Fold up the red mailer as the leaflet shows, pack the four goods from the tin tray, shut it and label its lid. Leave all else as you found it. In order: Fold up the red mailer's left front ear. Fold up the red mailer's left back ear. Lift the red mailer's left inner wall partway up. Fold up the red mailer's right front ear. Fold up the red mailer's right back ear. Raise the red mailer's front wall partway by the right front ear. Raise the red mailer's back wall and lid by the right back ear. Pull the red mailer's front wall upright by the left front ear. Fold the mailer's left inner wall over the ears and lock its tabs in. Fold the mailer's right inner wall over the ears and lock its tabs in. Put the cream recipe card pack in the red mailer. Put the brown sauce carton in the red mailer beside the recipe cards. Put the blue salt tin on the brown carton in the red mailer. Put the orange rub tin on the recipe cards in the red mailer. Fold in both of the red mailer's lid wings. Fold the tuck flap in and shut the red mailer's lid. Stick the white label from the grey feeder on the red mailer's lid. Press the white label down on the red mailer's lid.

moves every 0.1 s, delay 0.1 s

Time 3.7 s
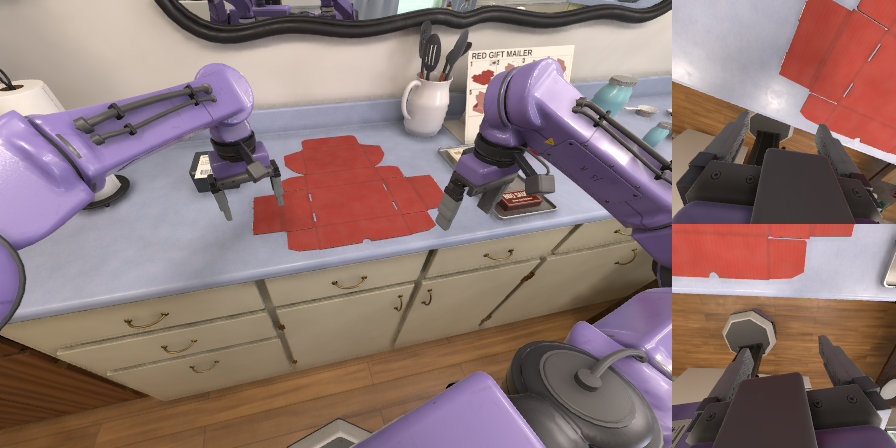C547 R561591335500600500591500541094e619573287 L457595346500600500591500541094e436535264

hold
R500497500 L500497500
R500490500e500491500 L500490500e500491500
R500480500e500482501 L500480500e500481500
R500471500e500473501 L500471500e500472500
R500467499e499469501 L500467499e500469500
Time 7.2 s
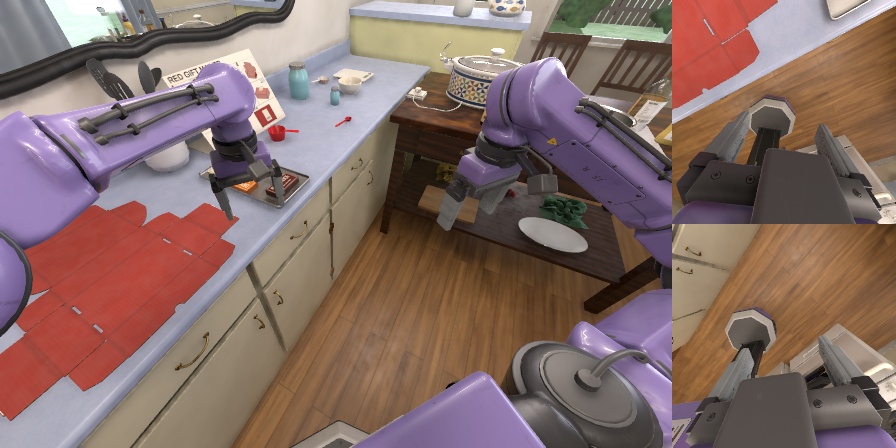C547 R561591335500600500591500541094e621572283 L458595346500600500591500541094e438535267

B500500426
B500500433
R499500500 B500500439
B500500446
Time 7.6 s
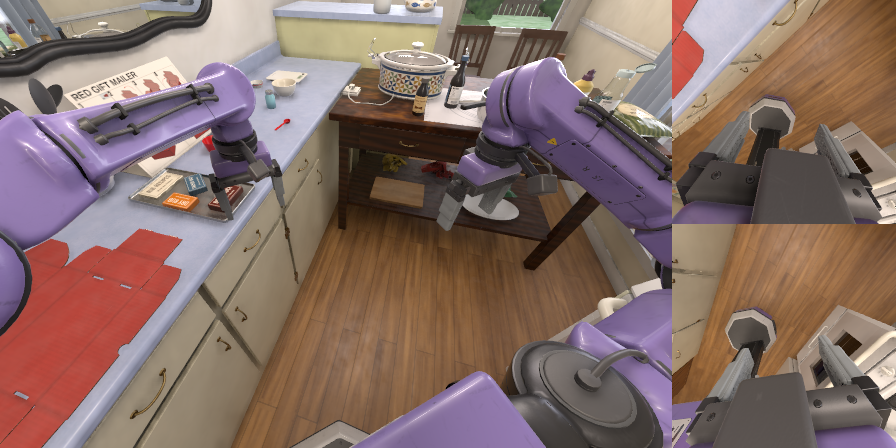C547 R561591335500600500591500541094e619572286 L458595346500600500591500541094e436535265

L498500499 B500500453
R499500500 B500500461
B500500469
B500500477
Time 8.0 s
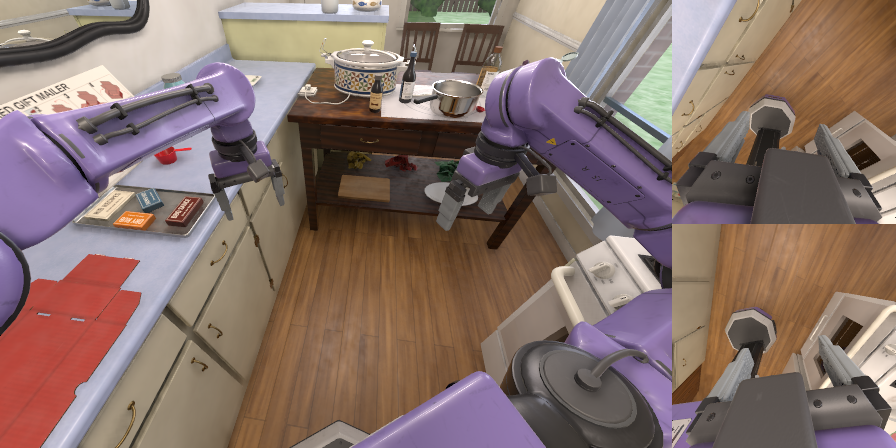C547 R561591335500600500591500541094e619572286 L458595346500600500591500541094e436535265

R498499500 B500500486
L498500500 B501500495
B507500500
B518500501
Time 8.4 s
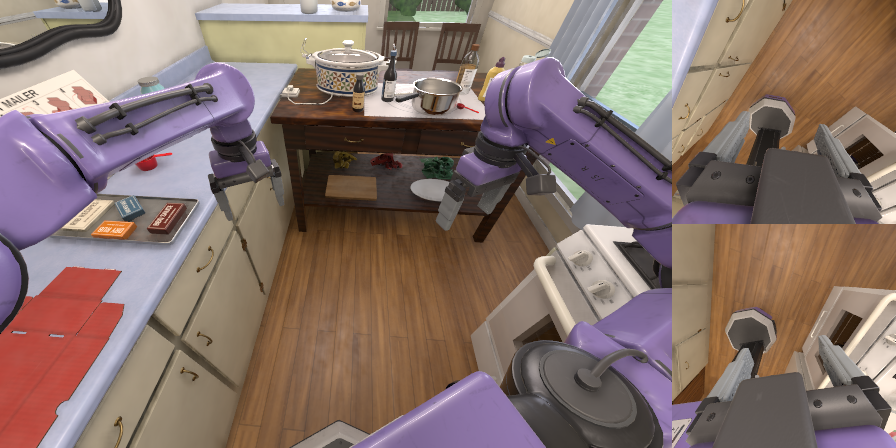C546 R561591335500600500591500541094e619572287 L458595346500600500591500541094e436535265

R498501502 B531500500
B543500500
B552500501
B560500501
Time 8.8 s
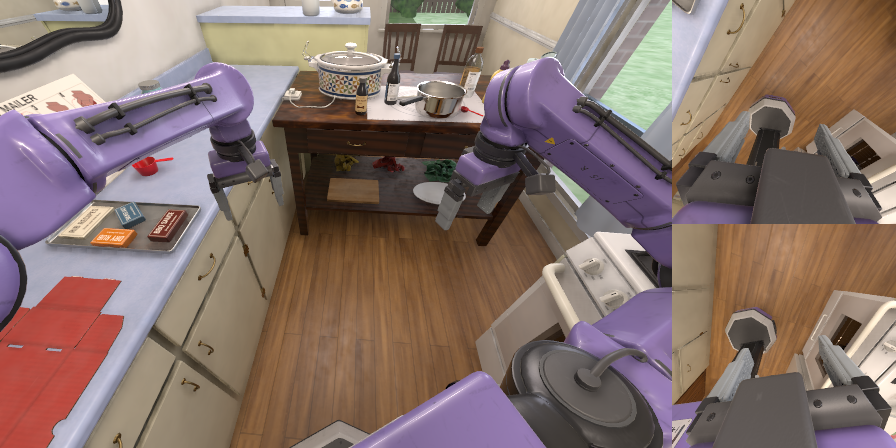C546 R561590335500600500591500541094e618573288 L457594346500600501591500541094e436535266

B566500500
B571500500
B573500500
B573500500
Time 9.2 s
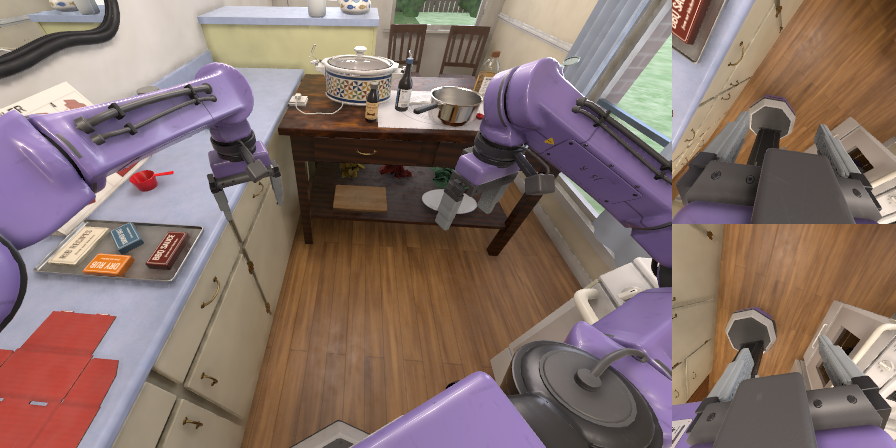C546 R561591335500600500591500541094e619573288 L457595346500600500591500541094e436535265

B570500500
B565500500
B558500500
B549500500
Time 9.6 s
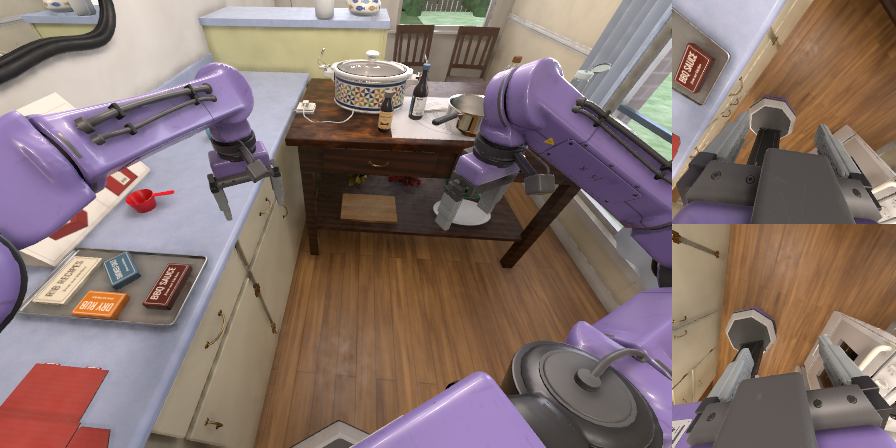C547 R561591335500600500591500541094e619572286 L458595345500600500591500541094e436535264

B539500500
B528500500
B516500500
B505500502
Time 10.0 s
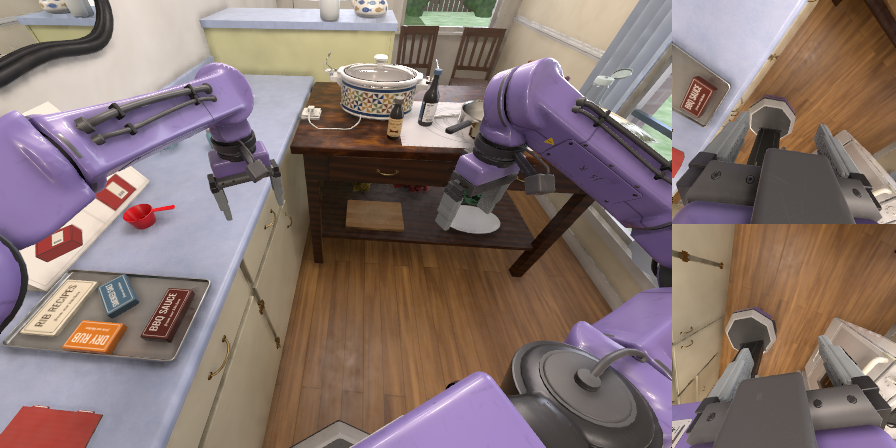C547 R561591335500600500591500541094e619572286 L458595345500600500591500541094e437535264

B500500508
B499500517
B500500527
L497501501 B500500536
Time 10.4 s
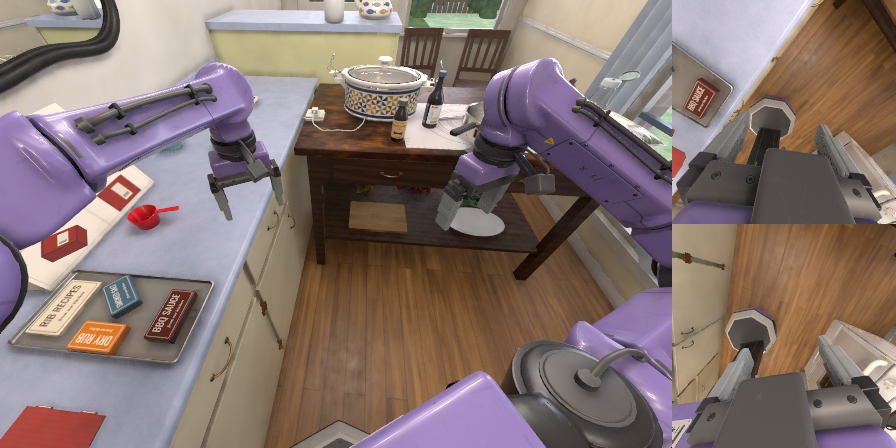C546 R560591335500600500591500541094e618573288 L457594346500600500591500541094e436535265

R497500502 L497501501 B500500545
L498500499 B500500553
B500500561
B500500567
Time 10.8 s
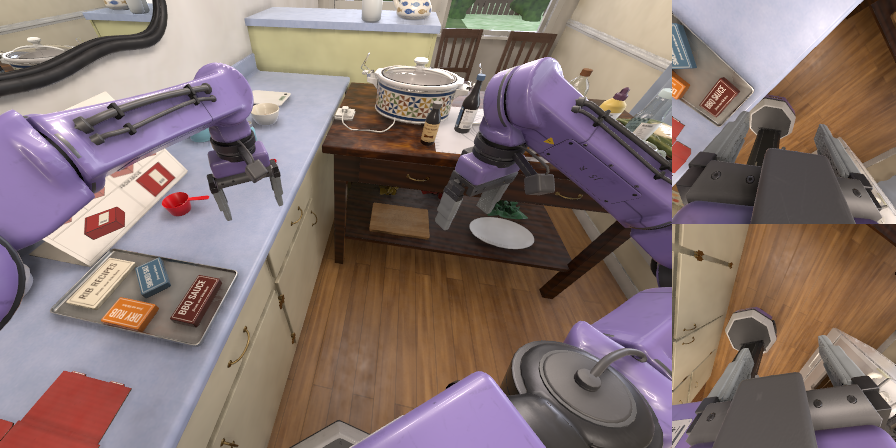C547 R560591335500600500591500541094e619573287 L457595345500600500591500541094e436535264

L498500500 B500500573
B500500578
R499500500 B500500583
B500500586
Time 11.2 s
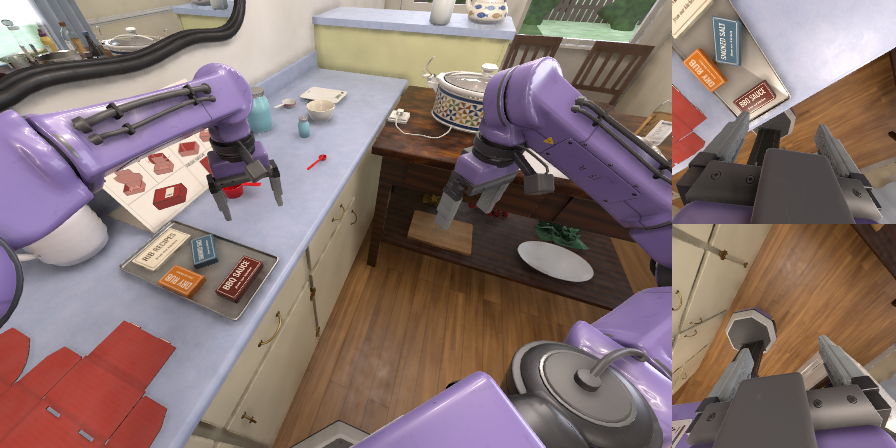C547 R560591335500600500591500541094e619573287 L457595345500600500591500541094e436535264

B500500589
B500500590
R499500500 B500500591
B500500589
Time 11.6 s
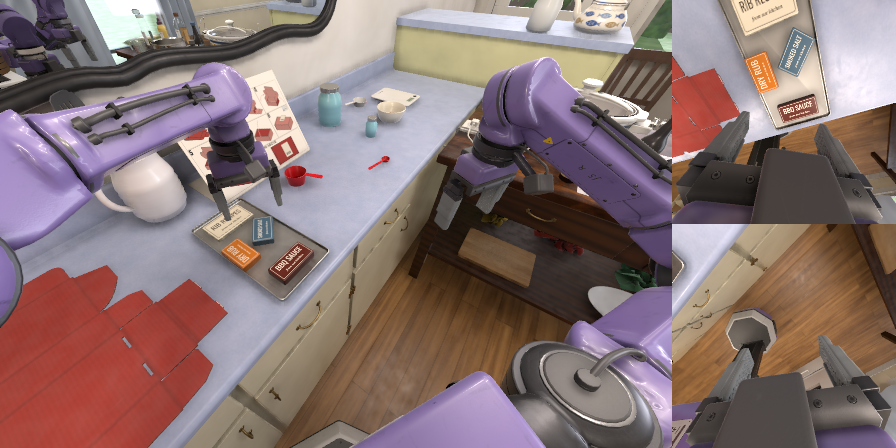C547 R560591335500600500591500541094e619573288 L457595345500600500591500541094e436535264

B500500588
B500500585
B500500582
B500500577
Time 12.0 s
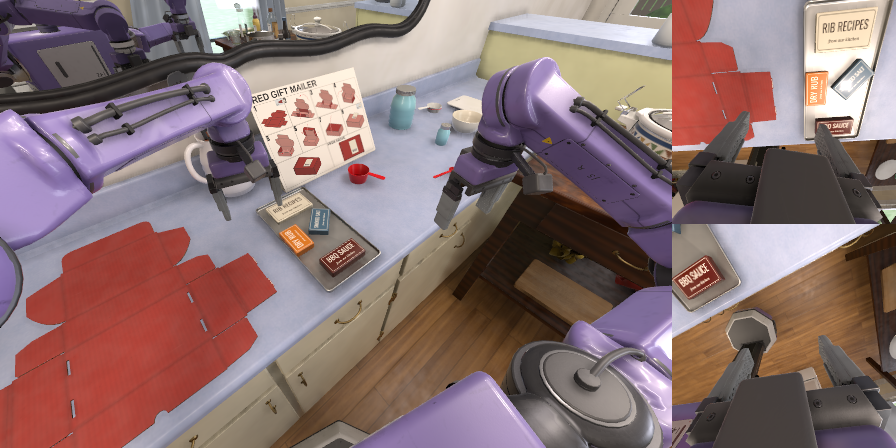C547 R560591335500600500591500541094e619573288 L457595345500600500591500541094e436535264

B500500571
B500500564
R501499499 B500500557
B500500550
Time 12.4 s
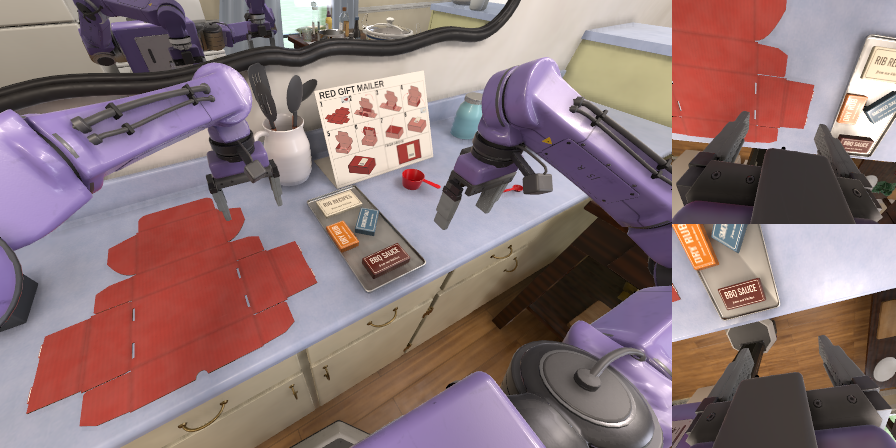C547 R560591335500600500591500541094e619573288 L457595345500600500591500541094e436535264

B500500541
R501500499 L501500500 B500500532
B500500523
L502500500 B500500514
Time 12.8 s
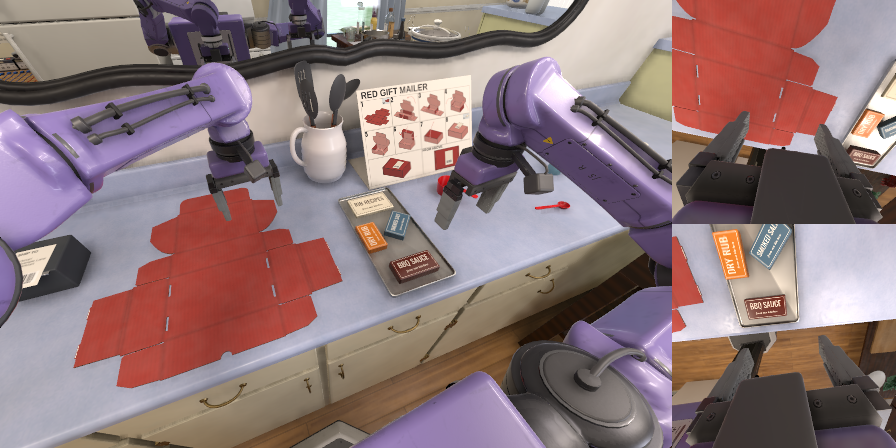C547 R560590335500600500591500541094e619573288 L457595346500600500591500541094e436535264

R502500499 L502500500
hold
hold
hold
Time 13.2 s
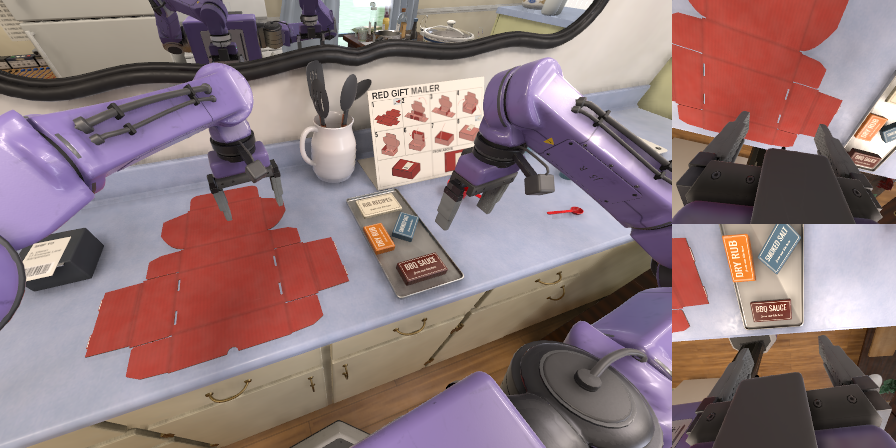C547 R561591335500600500591500541094e619573287 L457595346500600500591500541094e436535264

hold
R478500498500494500500 L483500484500501500488
R456500497500487500500 L467500468500502500477
R437500496500481500500 L452499453
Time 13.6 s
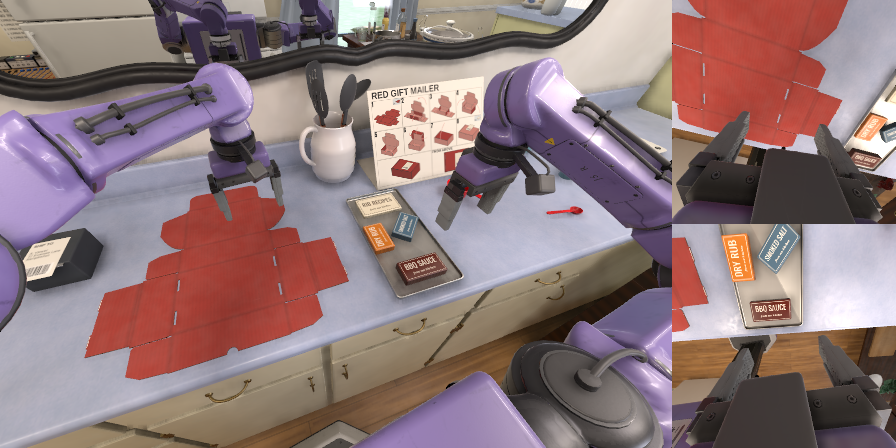C547 R561591335500600500591500541094e619573288 L457595346500600500591500541094e436534264

R428499495500479500497 L446499447500502499488
R426499494500479500500e459492549 L445500446500502499500e455472450
R428499495500479500500e457482544 L446500446499503500488e456479450
R429499495501479500500e456475538 L448501446499503500500e458484450
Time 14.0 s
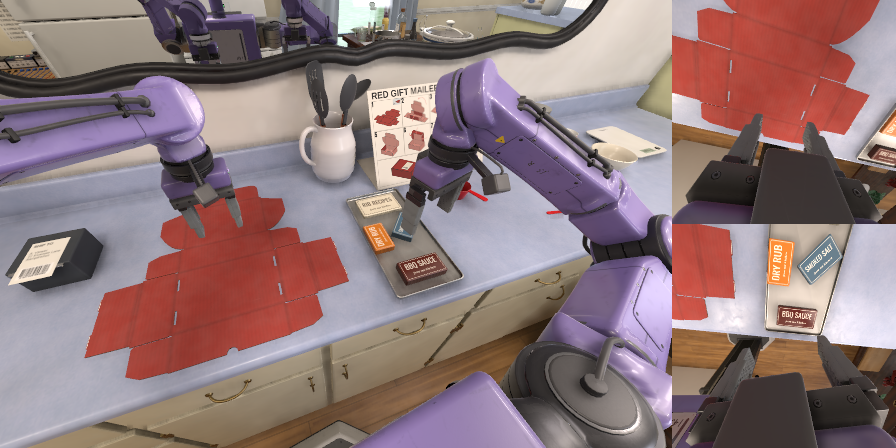C546 R540591334500600499580500560091e608576305 L442595330500600501592499539059e423523250

R429499496501478501500e451477536 L447502446499503501488e461488449
R428499495501478501500 L447507446499503500500e462493449
R428500495500478501500e444484531 L447514447499503500488e463499451
R428501495500479501500 L450523450499503500500e464505455
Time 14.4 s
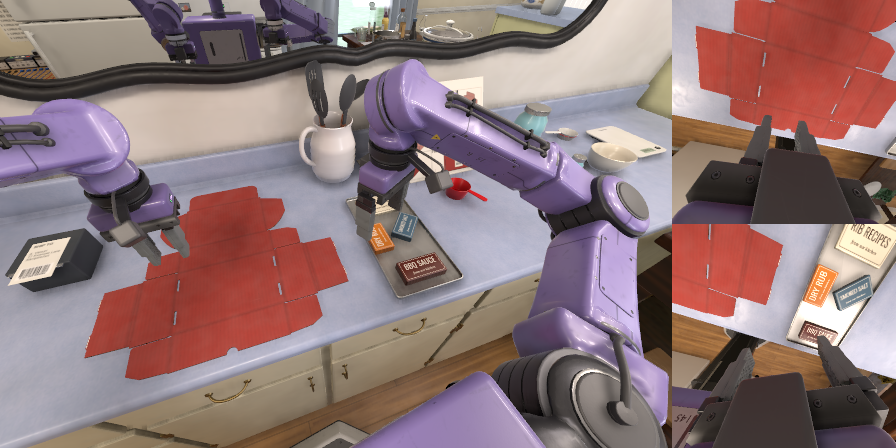C547 R520591333501600500566500575091e592569317 L427595316500600501593500536035e410518234

R428501496500479501497 L452532452499502500488e466510460
R428504496500479501500 L456541456499502500500e468514466
R428508496500478501500 L459547459499502500489e470516471
R429513495500478501500e435508512 L461551461499503501500e472519475
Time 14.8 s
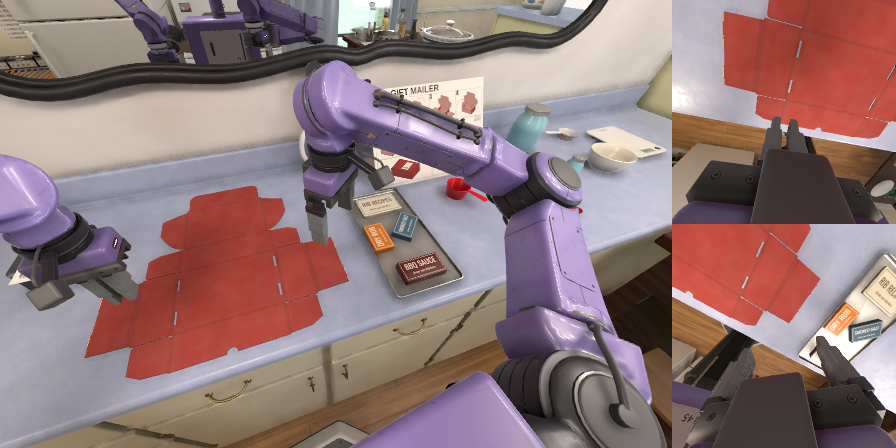C546 R498591331501600500548500588088e573566326 L411602301501600501594499534011e399520220

R430518495500478502500e437512507 L465551464
R433523496500479502500 L475538473500502501500
R435528496500479502497
R437532497500479501500
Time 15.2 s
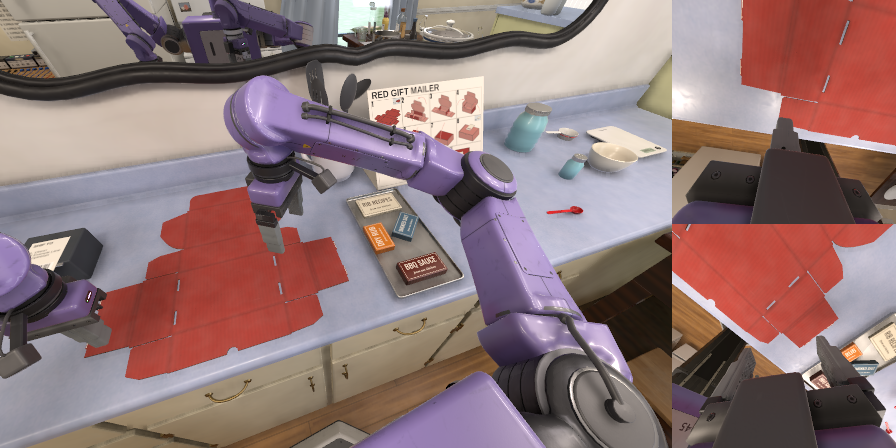C546 R474595330501600500523500597088e552568329 L398619288500600500595500531000e390526213

R438535497500479501500
R439537497501479501500
R442536496501479502500 L500500500
R457527497501485502500
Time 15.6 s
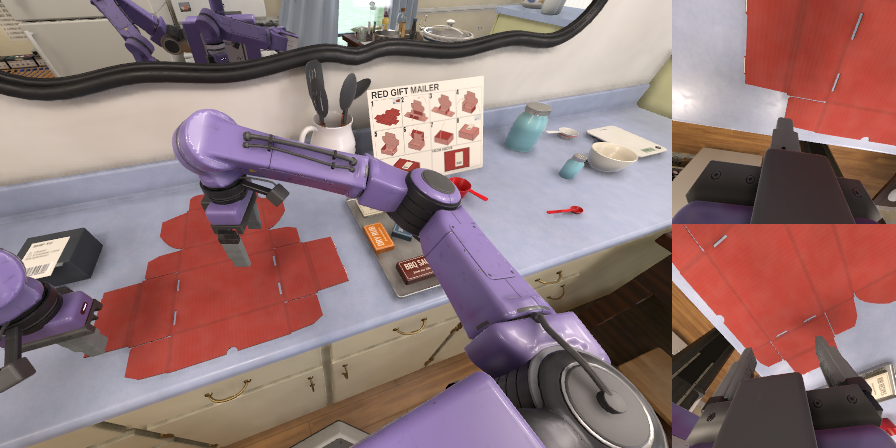C547 R454605329501600499500501600085e533575327 L397621286500600500595500531000e389527212

R475516499500491501500e479517490
Re490510495
R499503502500499501500
R501501501
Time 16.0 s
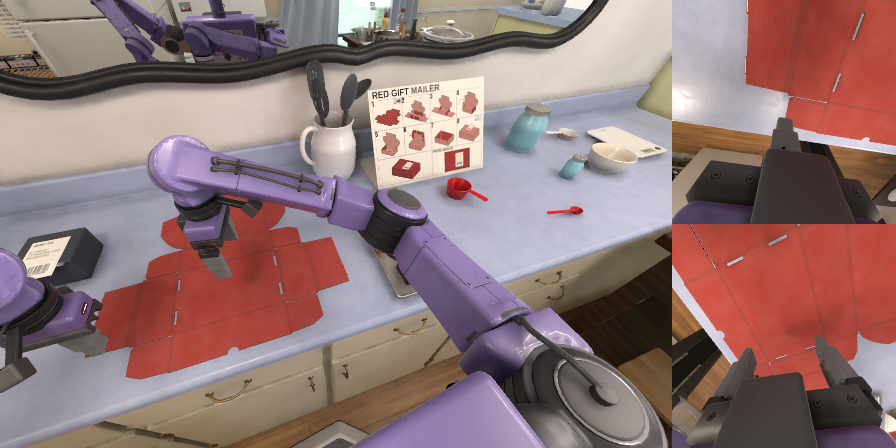C546 R443612328501600500487500599085e523581323 L397621286500600500595500531000e390527212

hold
hold
hold
R500516500
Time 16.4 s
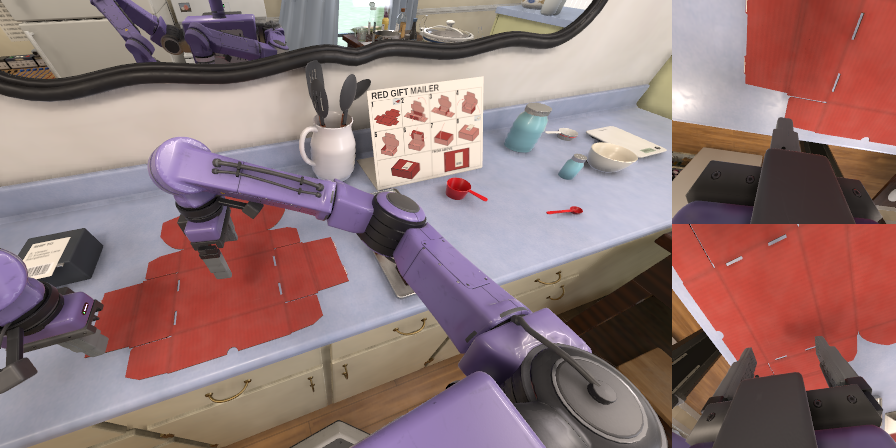C546 R443612328500600500487500599085e523582323 L397621286500600500595500531000e389527212

R499532500
R499546499e502531497
R499551499e502536495
R499552499e503538493
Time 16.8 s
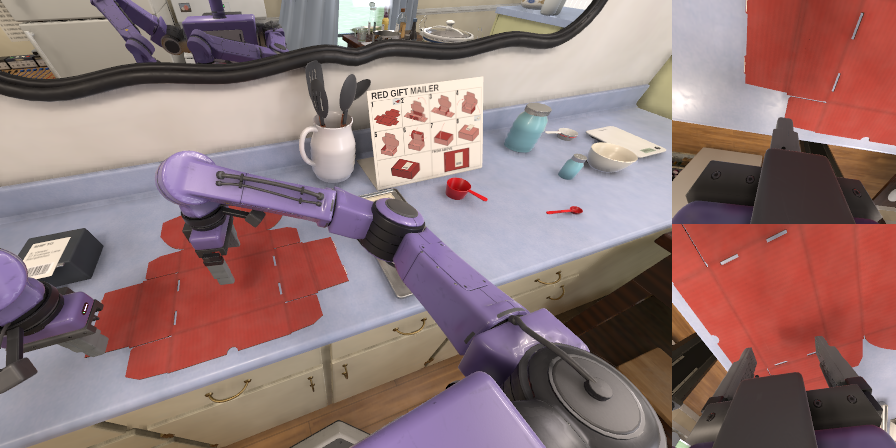C546 R443620328500600500487500599085e523587323 L397621286500600500595500531000e389527212

R500551499e503534493
R500542500e503528493
R500531500e502519495
R500524500e502515496
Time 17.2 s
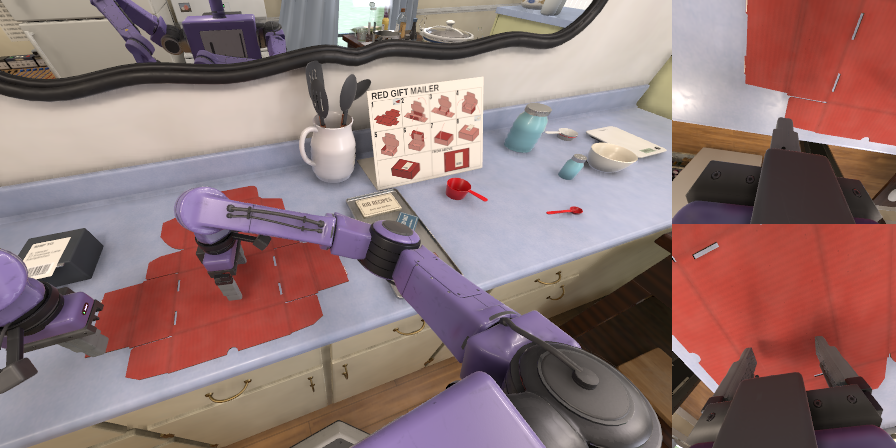C546 R443636328500600500487500599085e524598320 L397621286500600500595500531000e389527212

R500520500e502513496
R500515500
hold
hold
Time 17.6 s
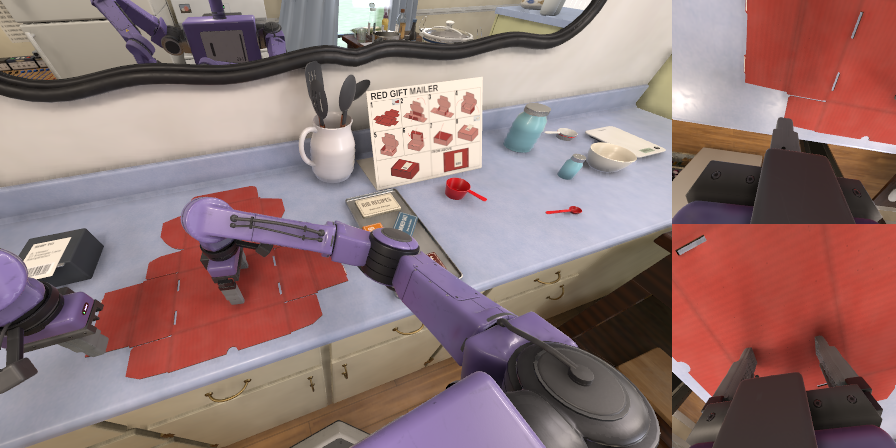C546 R442640329499600500487500599085e524601320 L397621286500600501595500531000e389527213

hold
hold
hold
L492517501
L488533499499500499500
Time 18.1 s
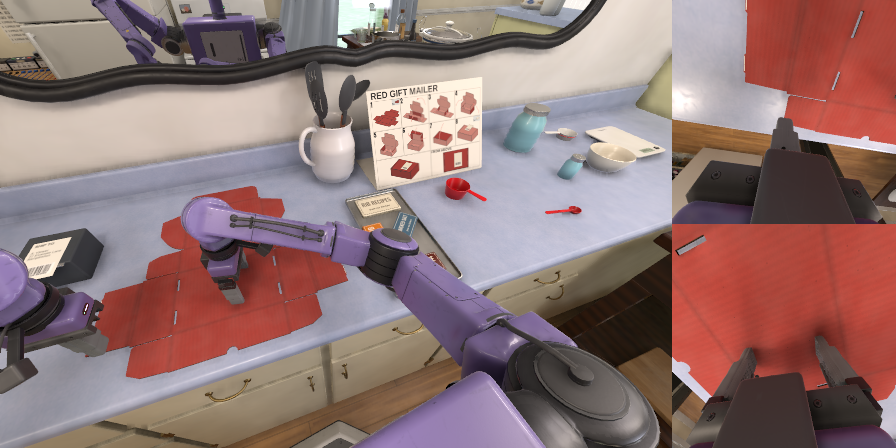C546 R442640329500600500487500599085e524601320 L397621286500600501595500531000e389527213

L487549498
L490553499e487519519
L495543501
L499530502
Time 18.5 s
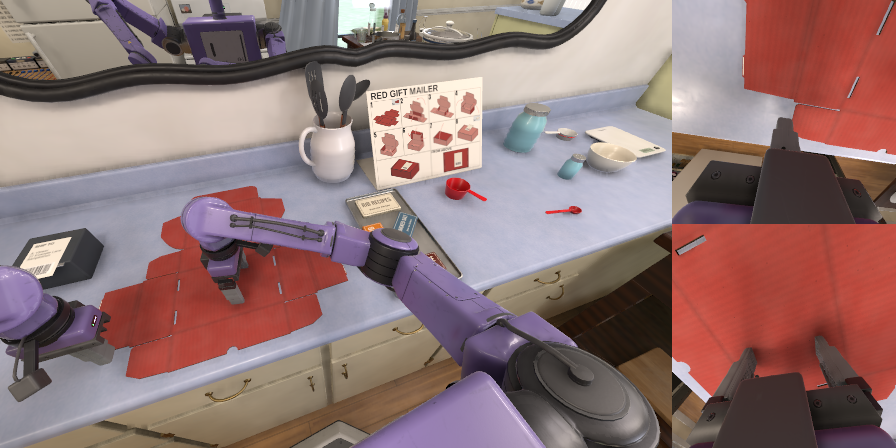C546 R442639329500600500487500599085e524601320 L394631286500600500595500531000e386531218

L506515504
L511506506
L511502506
hold
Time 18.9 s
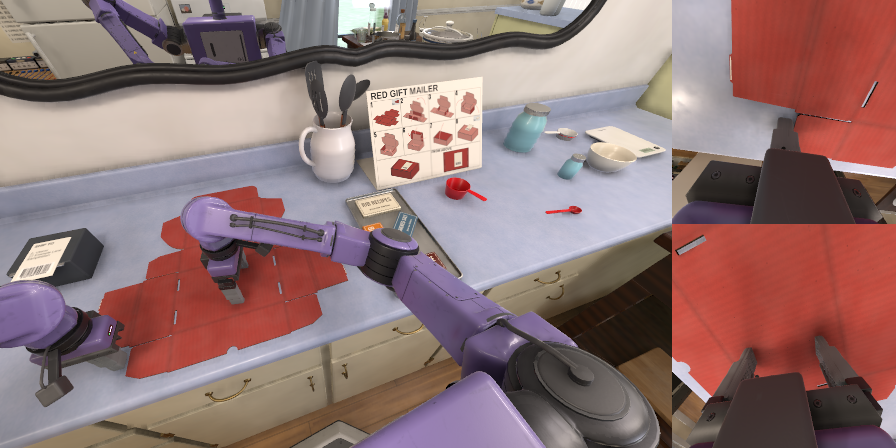C546 R442639329500600500487500599085e524601320 L395640286500600500595500531000e385533222

hold
hold
L503495503501500496500
L503488503502500493500
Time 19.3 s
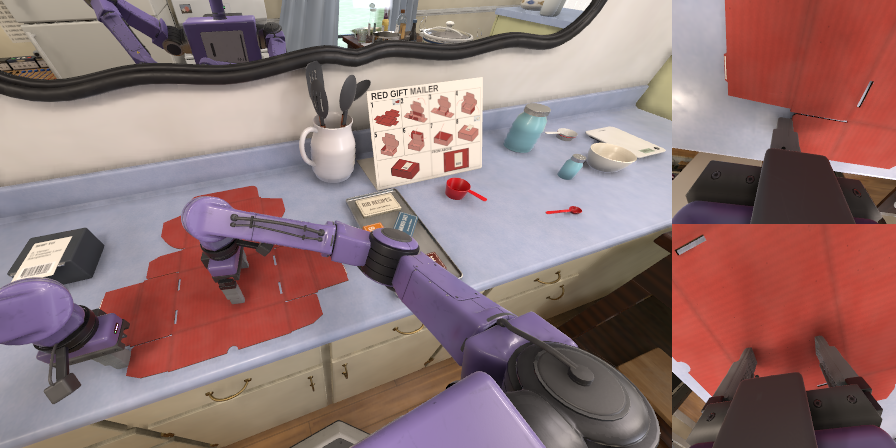C546 R442639329500600500487500599085e524601321 L396640287499600500595501531000e386532223

L506481504504500489500
L508478505505500485500
R500515500 L511478506506501481500
L514480507507501478500e478527467
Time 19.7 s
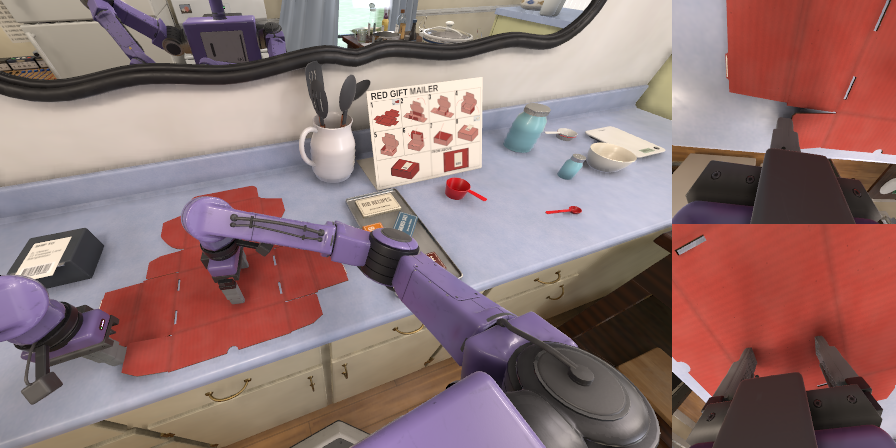C546 R442639329500600500486500599085e524601321 L397634287510599503595490530000e384534217

L518483509508500476500
L522487510508500476500
L527492511506500482500
L531497513
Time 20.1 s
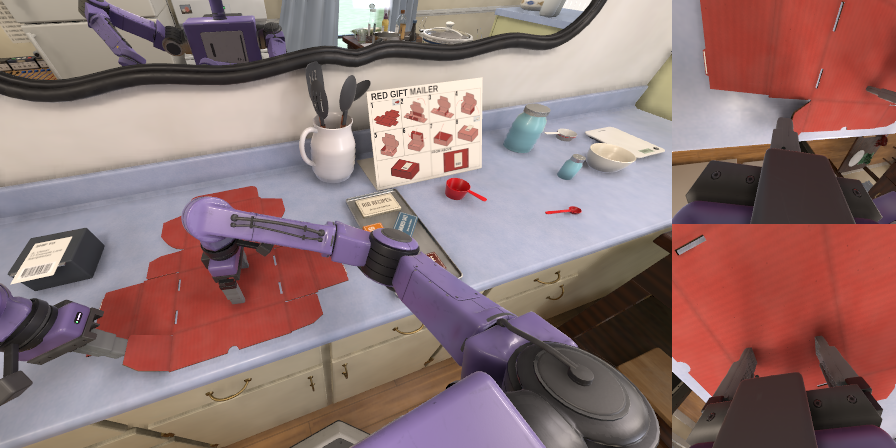C546 R442640329500600500486500599085e524601321 L402628289533594510590466528000e378542208

L535503514
L534505515
L531505513499500502500
R500515500 L528508511498499506500e514482529
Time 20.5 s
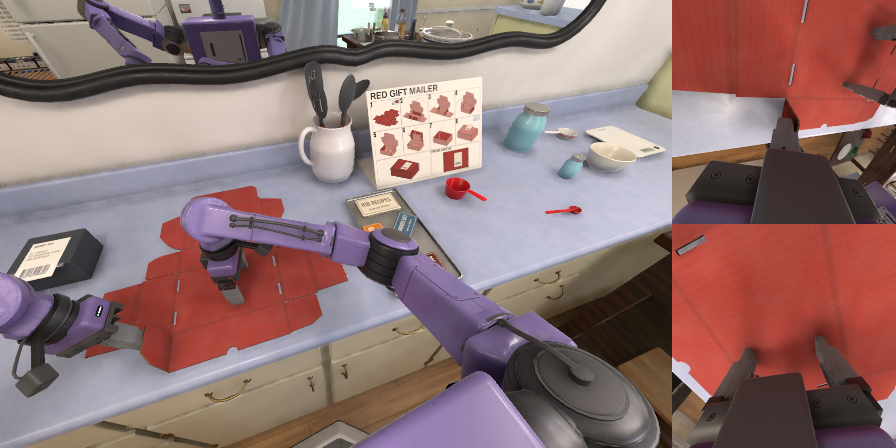C546 R442639328500600500486500599085e523601320 L412628291538592512587460527000e377542210

L526511510496500511500e522476536
L524515509495500515500e528473541
L520518508494500517500
L516520507494500517500
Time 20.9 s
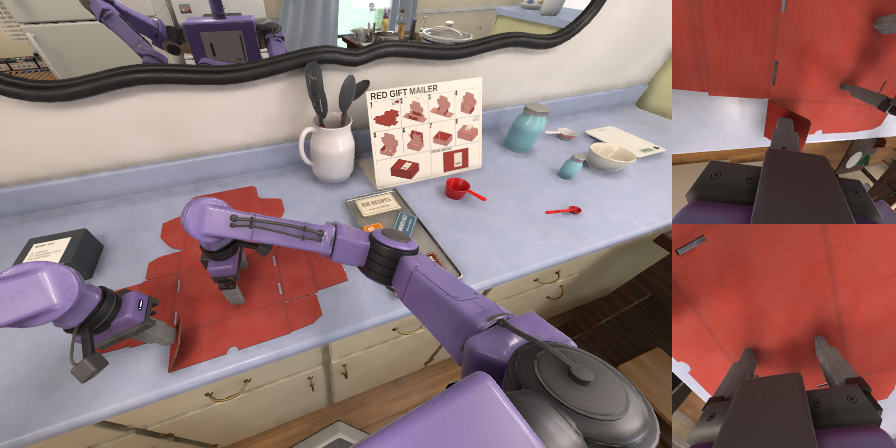C546 R442640329500600500486500599085e523601320 L421631294527596508591472529000e383535220

L512521506494500517500
L507518505495500515500
L499500502497500509500
L489481499499500502500
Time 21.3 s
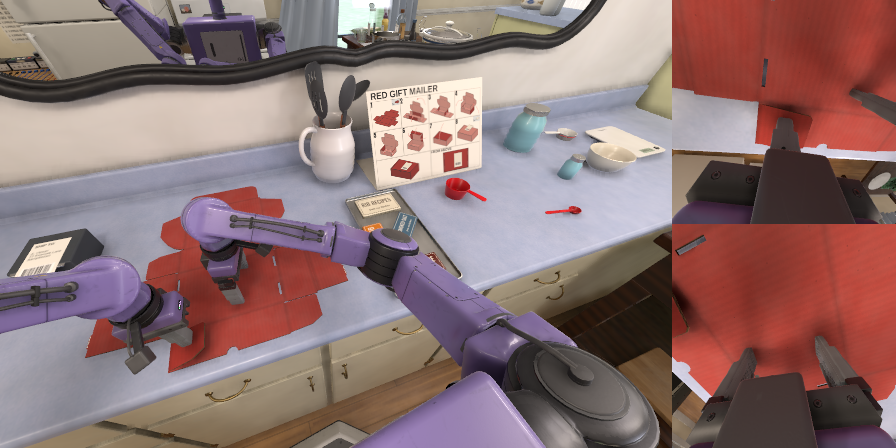C546 R442640329500600500486500599085e523601320 L425637295509600502595491531000e395528234

L474467494501500498500
L462463490501500496500e476501451
L451464489500500498500e477504450
L445465493499501500500
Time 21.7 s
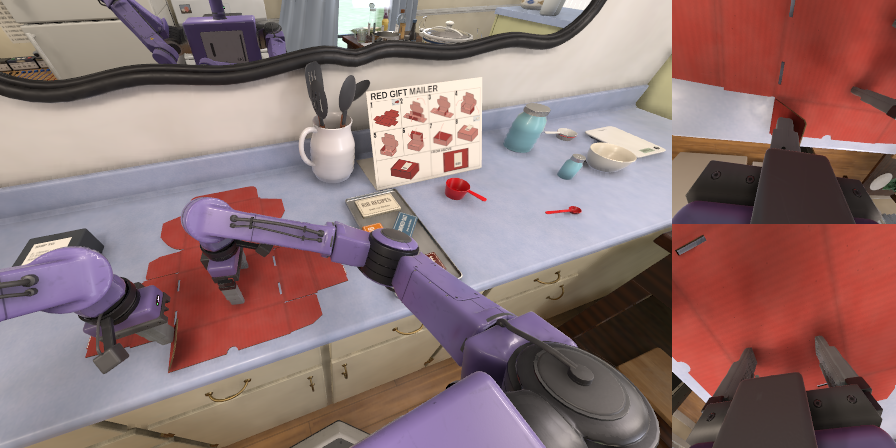C546 R442640329500600500486500599085e524601320 L418627293509600503595490531000e394525227

L444472509499500502500
L447481528498500503500
L453492547498500503500
L459500558498500504500e502515549
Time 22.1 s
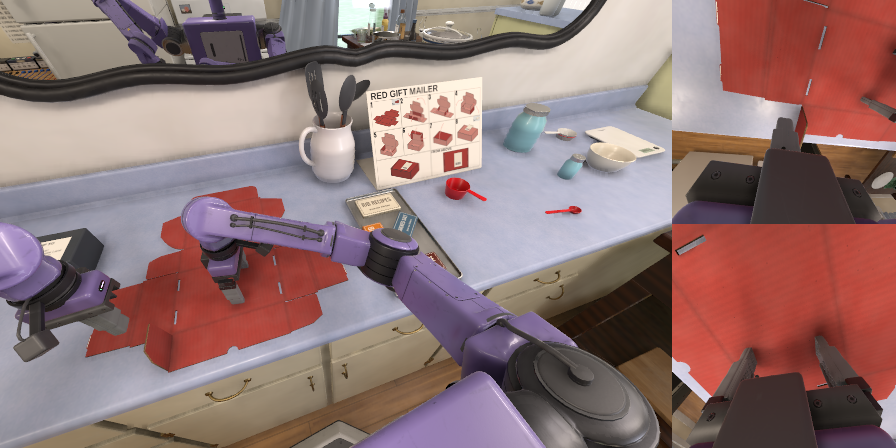C546 R442639329500600500486500599085e524601321 L401618296508600503595492531000e390527219

L462504564
L464506565499500504500
L464506566
L465508565499500504500
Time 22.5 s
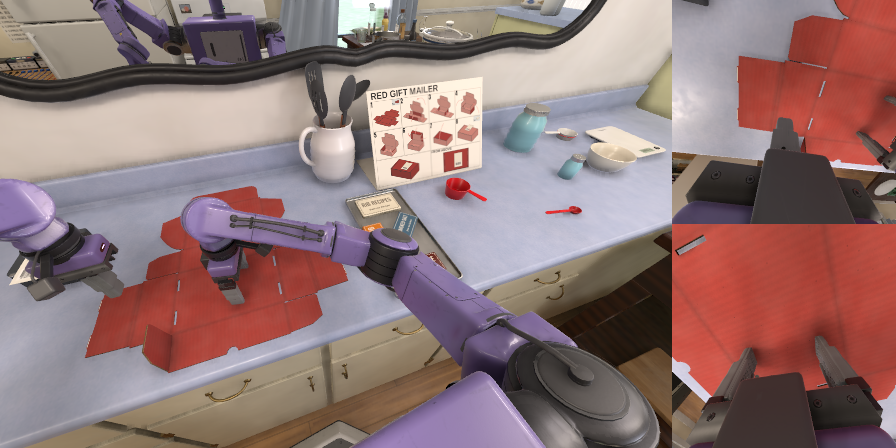C546 R442640329500600500486500599085e524601320 L390619314504600500595496531000e391532234

L467519558
L470534547500500503500
L477552532e502546534
L484561519
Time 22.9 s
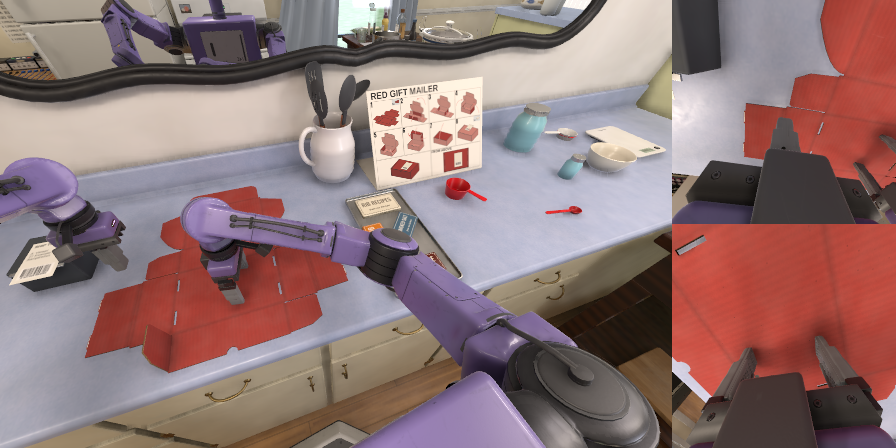C546 R442640328500600500486500599085e524601320 L380624331502600499595499531000e395544252

L491553509
L497537505
L504519505
L511508506
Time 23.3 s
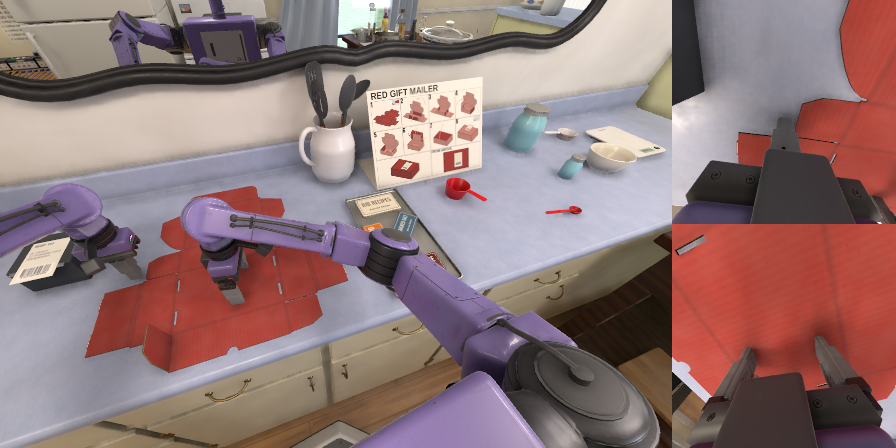C546 R442639329500600500486500599085e524601320 L378639334501600499595499531000e395555258

L511504506
L506501505
L504495504501501497500
R500515500 L504489504502501493500
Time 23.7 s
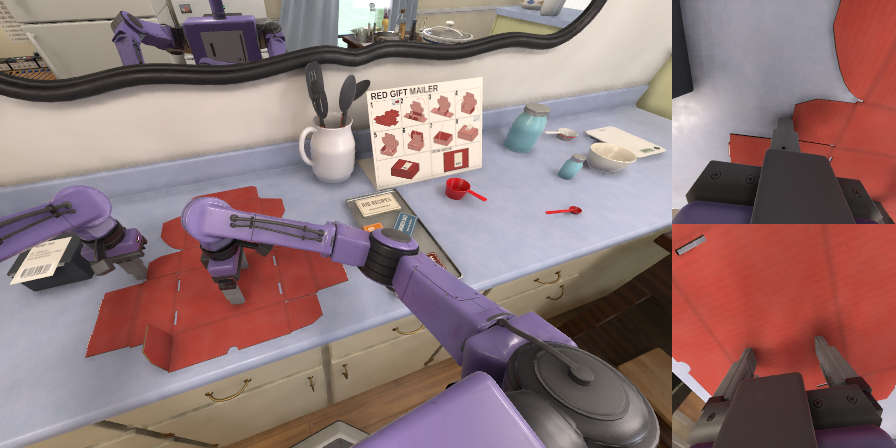C546 R442640329500600500486500599085e524601320 L380640335500600500595500531000e396555260

L506482505504501489500
L509479505505500486500
L512479506506500482500
L515481507507500478500
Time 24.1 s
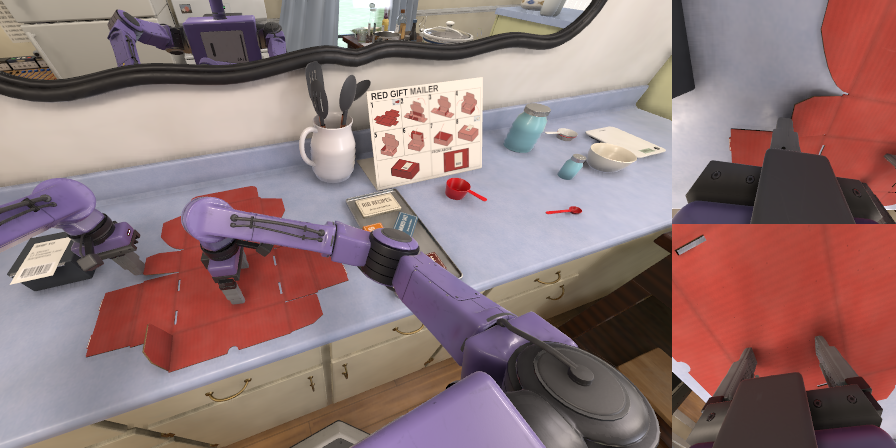C546 R442640329500600500486500599085e524601321 L381634336510599503595490530000e394554257

L519485508507500476500
L522488509507500476500
L527493511505500482500
L532498513503501489500
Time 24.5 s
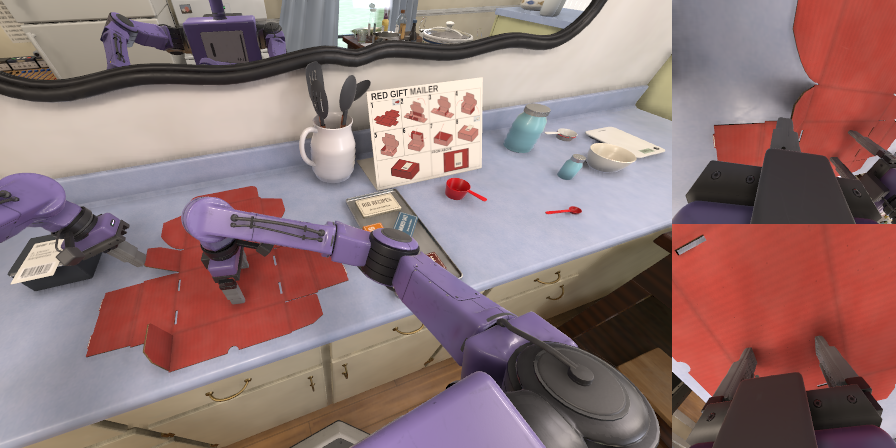C546 R442640329500600500486500599085e524601321 L386627338533594511589466529000e390556254

L536504514
L537510514
L534512514499500502500e510497509
L529509512498500507500e514493511
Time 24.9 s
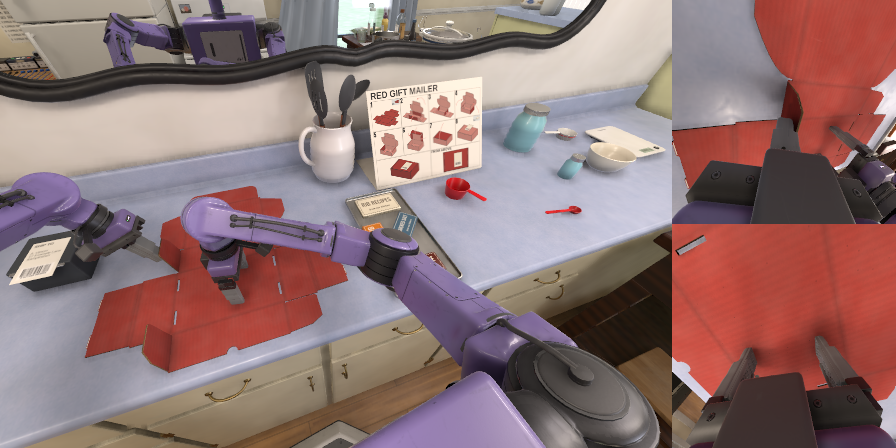C546 R442639329499600500486500599085e524601320 L395627340539592512587460528000e390556255

R500515500 L526512510496500512500
L523514510495500515500
L519518509494500517500
L516520507494500518500
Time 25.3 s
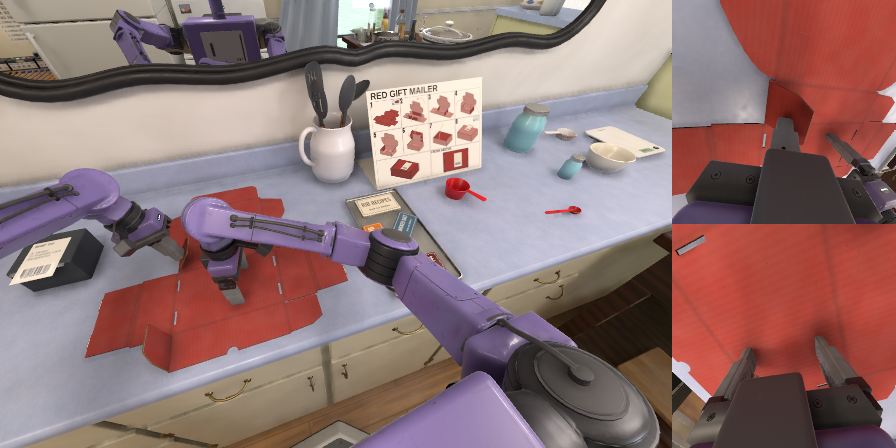C546 R442640329500600500486500599085e524601320 L405631343527596508591472529000e395554259

L512522506494500517500
L507519504495500515500
L498502502497500509500
L489482499499500502500
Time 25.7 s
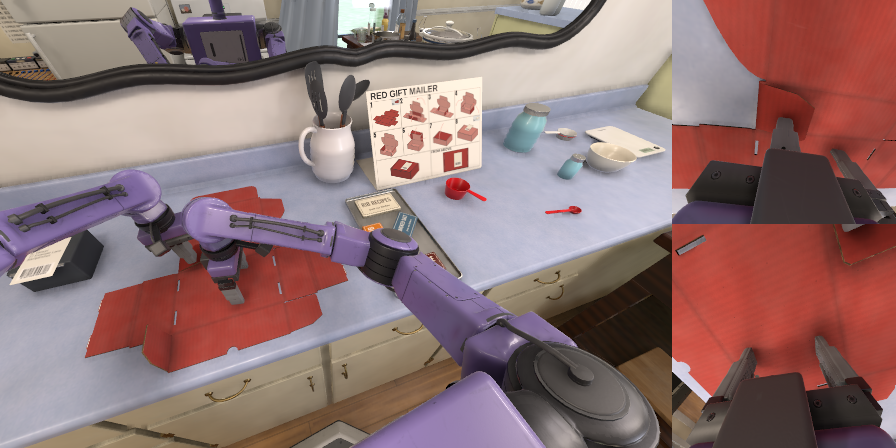C546 R442640329500600500486500599085e523601320 L409636345509600503595491530000e404552265

L474468494501500498500
R500515500 L465465491501500496500
L469476492
hold
